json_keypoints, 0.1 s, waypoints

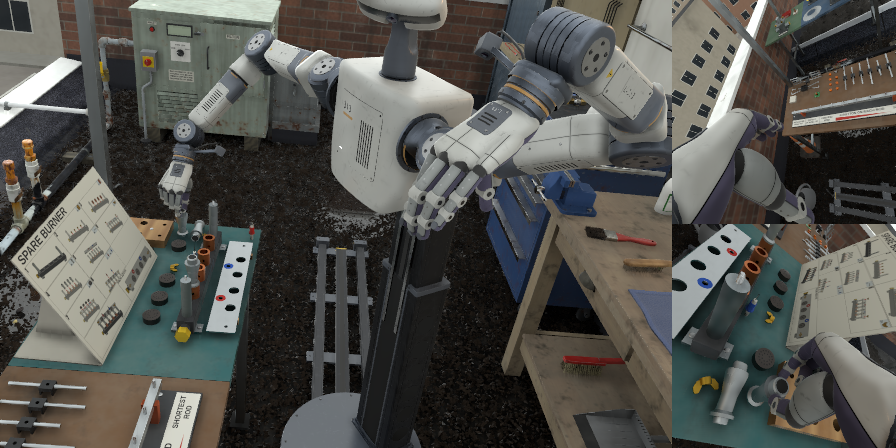R 378 -488 936, 0 0 -100, 65 76 0, 10, tips 16 29 124, 16 65 125, 6 43 72, -10 41 64, -22 40 58. L 348 534 1495, 0 0 -100, -100 0 0, 96, tips 15 12 123, 21 -106 124, 4 -106 125, -13 -107 122, -28 -104 102. Base. Camera 799 984 1832, -47 -72 -52, -87 49 10
{"right": {"points": [378.0, -488.0, 1055.8, 368.4, -499.2, 935.8, 387.6, -476.6, 935.8], "thumb": [15.6, 29.3, 123.6], "index": [15.7, 64.6, 124.8], "middle": [6.3, 43.3, 72.2], "ring": [-9.7, 40.8, 64.4], "little": [-21.6, 39.6, 57.9]}, "left": {"points": [348.0, 534.3, 1614.7, 290.0, 534.3, 1494.7, 406.0, 534.3, 1494.7], "thumb": [15.1, 12.0, 123.1], "index": [21.1, -105.7, 124.2], "middle": [4.0, -106.2, 125.3], "ring": [-12.6, -106.9, 121.5], "little": [-28.2, -104.4, 102.2]}, "base": [0.0, 0.0, 0.000]}

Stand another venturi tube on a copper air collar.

{"right": {"points": [378.8, -485.7, 1074.5, 371.9, -492.9, 954.5, 384.9, -477.8, 954.5], "thumb": [16.3, 43.1, 120.4], "index": [17.6, 50.7, 121.3], "middle": [6.2, 43.3, 69.3], "ring": [-9.7, 40.8, 61.6], "little": [-20.5, 40.5, 55.5]}, "left": {"points": [347.9, 534.4, 1614.7, 289.9, 534.4, 1494.7, 405.9, 534.4, 1494.7]}, "base": [-0.3, -0.5, 0.000]}
